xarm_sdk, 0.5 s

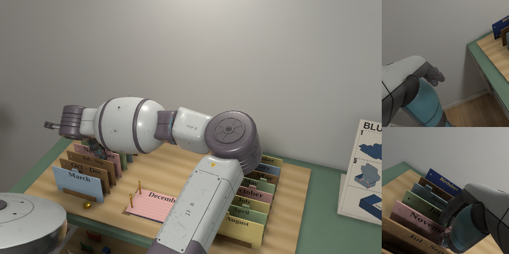R 741 71 118, 8 -2 -100, 98 -15 9, 14, tips 21 41 153, 34 75 155, 9 75 154. L 632 493 243, 0 0 -100, -100 0 0, 119, tips 21 13 152, 30 -130 154, 6 -130 154. Base. Camera -190 -407 985, 78 16 -61, 21 -98 1
right.set_servo_cartesian([741.4, 70.9, 118.3, 175.1, 0.3, 81.3])
right.set_gripper_position(102)
right.move_thumb(21.0, 40.5, 153.2)
right.move_index(33.8, 75.5, 155.0)
right.move_middle(9.1, 75.0, 154.1)
left.set_servo_cartesian([631.9, 492.8, 242.5, 180.0, 0.0, -90.0])
left.set_gripper_position(850)
left.move_thumb(21.4, 13.5, 151.9)
left.move_index(29.9, -129.6, 153.6)
left.move_middle(5.8, -130.1, 154.5)
base.move(0.0, 0.0, 0.0)

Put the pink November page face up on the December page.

right.set_servo_cartesian([741.7, 70.6, 117.9, 175.0, 0.2, 81.3])
right.set_gripper_position(27)
right.move_thumb(21.0, 45.5, 153.2)
right.move_index(33.8, 69.2, 154.4)
right.move_middle(9.1, 71.0, 154.1)
left.set_servo_cartesian([631.6, 493.0, 242.6, 180.0, 0.0, -90.0])
base.move(-0.1, 0.0, 0.0)
